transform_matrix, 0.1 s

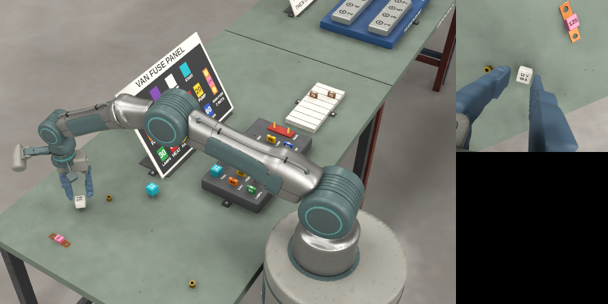R 766 -117 63, 1 0 -100, 92 40 0, 38. Base. Camera 23 973 1346, 18 -72 -67, -97 -25 0
matrix: -0.401 0.916 0.005 0.766 0.916 0.401 -0.003 -0.117 -0.005 0.004 -1.000 0.063; gripper: 0.038
base: 0.000 0.000 0.000

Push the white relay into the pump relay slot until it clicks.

matrix: -0.401 0.916 0.005 0.766 0.916 0.401 -0.003 -0.119 -0.005 0.003 -1.000 0.048
